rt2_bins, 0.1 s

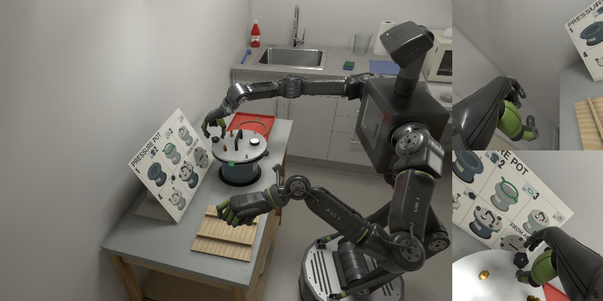R 684 -122 191, 0 0 -100, 98 -20 0, 48, tips 15 16 125, 24 78 126, 7 78 125, -10 40 66, -21 39 60. L 595 383 219, 44 7 -89, -88 -14 -45, 24, tips 17 -20 106, 17 -74 108, 6 -44 74, -10 -40 66, -22 -39 59. Base. Camera 544 979 910, 7 -81 -59, -100 -5 -5

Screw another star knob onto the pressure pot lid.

0 125 132 143 128 128 131 107 128 128 128 128 128 128 128 128 128 128 128 128 128 128 128 128 128 128 128 128 128 190 128 128 128 128 128 128 128 128 128 128 128 128 128 128 128 128 128 128
